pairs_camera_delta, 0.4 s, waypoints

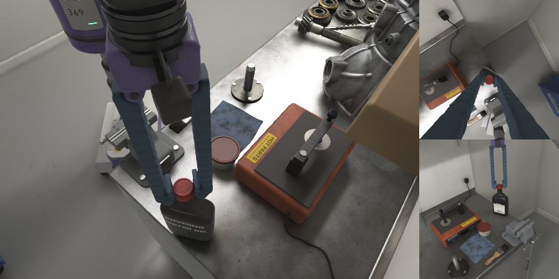R -48 83 471, 1 57 82, -98 16 -11, 37. Camera 698, 0 -57 -83

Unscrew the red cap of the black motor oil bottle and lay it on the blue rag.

position x=+23 y=-68 z=+17 rotation rx=+0.1 ry=-0.1 rz=+0.0 grip=-37
